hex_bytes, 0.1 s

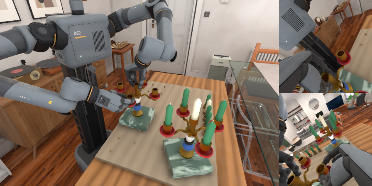R -52 361 530, 56 47 69, 70 17 -69, 11, tips 16 27 123, 25 65 124, 6 45 63, -13 42 56. L -16 340 621, 1 100 -1, 64 -1 -77, 20, tips 16 -26 123, 25 -63 125, 6 -63 124, -14 -42 56. Base. Camera 567, -1 53 85, 100 1 0

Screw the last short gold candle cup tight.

7FA7F37FD800800800FFF8008008008008008008008008008008008007F87FB80A8057F95DAF39800800800800800800800800800800800800800800800
